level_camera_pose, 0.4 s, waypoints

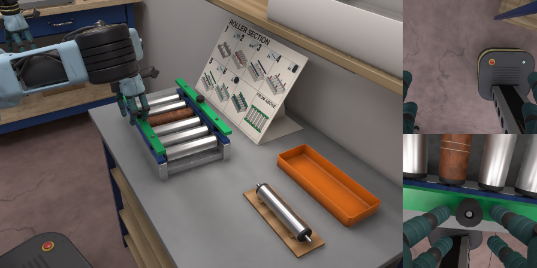R -197 561 861, 0 100 0, 58 0 -81, 38, tips 19 -27 131, 19 27 131, -19 27 131, -19 -27 131. L -618 490 1151, 0 100 0, 71 0 -70, 112, tips 19 66 131, 19 -66 131, -19 -66 131, -19 66 131. Base. Camera 1482, 0 59 81, 100 0 0
R451640465500600500558500419038t500500500i500500500m500500500r500500500 L346622538500600500571500430112t500500500i500500500m500500500r500500500 B500500500

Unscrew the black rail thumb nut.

R451640465500600500558501419008t500511500i500490500m500490500r500510500
